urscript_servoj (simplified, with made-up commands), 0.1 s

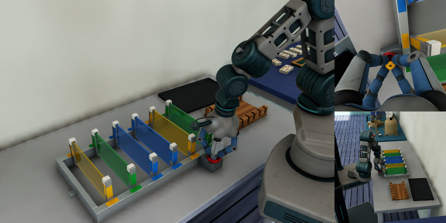R joints 74 -120 14 131 6 33 119, 338 36 68, 9 -4 -100, 22 -97 6, 15, tips 0 -17 155, 17 0 157, 0 18 157, -17 0 156. Torso joints 585. Base. Camera 101 764 692, 42 -73 -54, -86 -51 2
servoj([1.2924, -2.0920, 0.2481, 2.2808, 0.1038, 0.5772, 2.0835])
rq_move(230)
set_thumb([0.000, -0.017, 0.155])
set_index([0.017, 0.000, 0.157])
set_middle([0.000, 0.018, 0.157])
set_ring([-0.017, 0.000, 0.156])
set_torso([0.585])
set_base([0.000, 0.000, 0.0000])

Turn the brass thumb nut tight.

servoj([1.3359, -2.1274, 0.2612, 2.2628, 0.1070, 0.5734, 2.5557])
rq_move(254)
set_thumb([0.000, 0.008, 0.140])
set_index([-0.024, 0.000, 0.124])
set_middle([0.000, -0.024, 0.123])
set_ring([0.022, 0.000, 0.124])
set_base([0.000, 0.000, 0.0004])
